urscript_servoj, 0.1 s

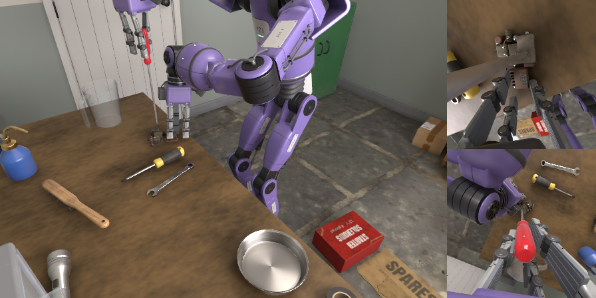R joints 118 51 -76 96 -72 92 -33, 527 0 311, -1 1 -100, 97 25 -1, 18. L joints 79 45 -74 116 -122 94 -112, 470 52 27, 19 15 -97, -31 -93 -20, 30. Torso joints 501. Camera 844 865 612, -46 -65 -60, -82 57 0
servoj([2.0540, 0.8889, -1.3342, 1.6825, -1.2629, 1.6062, -0.5749]) # right
rq_move(218) # right
servoj([1.3708, 0.7822, -1.2834, 2.0163, -2.1355, 1.6457, -1.9561]) # left
rq_move(195) # left
set_torso([0.501])

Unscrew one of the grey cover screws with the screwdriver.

servoj([2.0277, 0.8683, -1.3007, 1.6593, -1.2892, 1.6364, -1.0653]) # right
rq_move(255) # right
servoj([1.3778, 0.7829, -1.2822, 2.0201, -2.1332, 1.6537, -1.9554]) # left
rq_move(207) # left
set_torso([0.499])
